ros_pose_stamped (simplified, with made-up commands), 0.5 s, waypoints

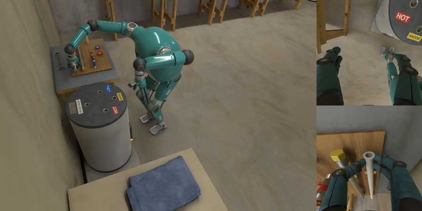R 608 -341 832, -7 -30 -95, 97 -25 1, 12, tips 0 -14 144, 12 15 146, -12 14 146. L 424 428 1029, 0 0 -100, 0 -100 0, 126, tips 0 75 145, 12 -74 147, -12 -74 147. Base. Camera 943 1296 2001, -42 -54 -73, -81 58 3
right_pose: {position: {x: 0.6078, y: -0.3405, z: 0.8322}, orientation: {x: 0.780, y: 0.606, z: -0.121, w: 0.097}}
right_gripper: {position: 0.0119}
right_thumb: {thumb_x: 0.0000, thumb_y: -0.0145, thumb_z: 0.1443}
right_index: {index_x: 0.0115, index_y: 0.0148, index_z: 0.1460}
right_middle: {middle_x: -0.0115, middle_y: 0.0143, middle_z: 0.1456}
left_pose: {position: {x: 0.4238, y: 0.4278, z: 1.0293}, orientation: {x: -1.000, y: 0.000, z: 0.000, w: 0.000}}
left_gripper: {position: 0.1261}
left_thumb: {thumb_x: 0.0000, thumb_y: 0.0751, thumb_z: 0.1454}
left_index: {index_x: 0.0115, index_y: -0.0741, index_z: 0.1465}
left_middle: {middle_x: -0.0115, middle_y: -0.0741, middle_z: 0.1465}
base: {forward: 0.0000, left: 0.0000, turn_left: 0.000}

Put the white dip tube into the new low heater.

right_pose: {position: {x: 0.6078, y: -0.3404, z: 0.8393}, orientation: {x: 0.781, y: 0.607, z: -0.114, w: 0.092}}
right_gripper: {position: 0.0000}
right_thumb: {thumb_x: 0.0000, thumb_y: 0.0077, thumb_z: 0.1332}
right_index: {index_x: 0.0115, index_y: -0.0043, index_z: 0.1380}
right_middle: {middle_x: -0.0115, middle_y: -0.0043, middle_z: 0.1381}
left_pose: {position: {x: 0.4238, y: 0.4278, z: 1.0294}, orientation: {x: -1.000, y: 0.000, z: 0.000, w: 0.002}}
base: {forward: 0.0001, left: 0.0003, turn_left: 0.000}
